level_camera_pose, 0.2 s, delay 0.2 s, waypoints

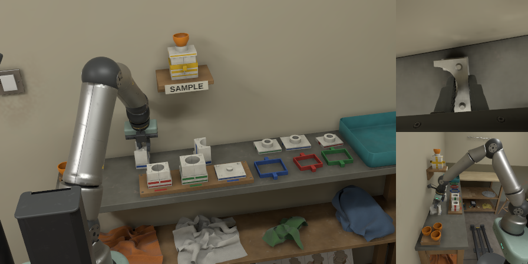R -241 873 1468, -2 95 31, 100 0 6, 18. Base. Camera 936, -3 49 87, 100 6 0
R440718617498595531600500506018 B500500500

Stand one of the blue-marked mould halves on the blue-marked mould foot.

R440713614498595531600500507009 B500501500
